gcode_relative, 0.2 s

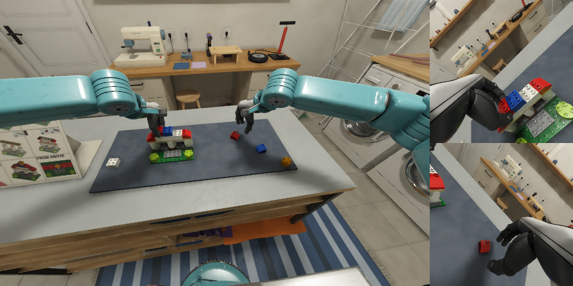R 570 -169 960, 0 0 -100, 99 17 0, 42, tips 16 18 124, 23 75 125, 6 76 125. L 563 140 978, 0 -1 -100, -100 3 0, 26, tips 15 -27 124, 23 -68 125, 6 -67 125. Base. Head -7 47. Camera 165 -10 1317, 68 -8 -73, -12 -99 0

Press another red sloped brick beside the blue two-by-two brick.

T1 G91 G1 X0.0 Y0.0 Z0.0 A0.0 B0.0 C0.0 S42.2
T2 G91 G1 X-0.7 Y-0.7 Z-4.8 A0.0 B0.0 C0.0 S10.9
